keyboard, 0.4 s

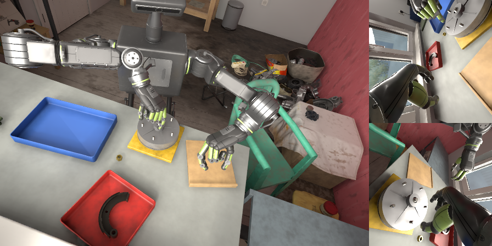R -23 598 497, -13 96 -27, 89 -1 -46, 40, tips 15 9 124, 15 84 126, 6 43 75, -10 40 66, -21 39 60. L 187 560 322, 2 84 -54, 100 0 3, 42, tips 15 -18 125, 24 -75 125, 7 -76 125, -10 -40 66, -22 -39 60. Base. Camera 733, 13 76 64, 99 -16 0

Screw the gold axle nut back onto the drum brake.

R> a41 f6 s36 i6 e13 l4 x18 thumb 0 7 0 index 0 -8 0
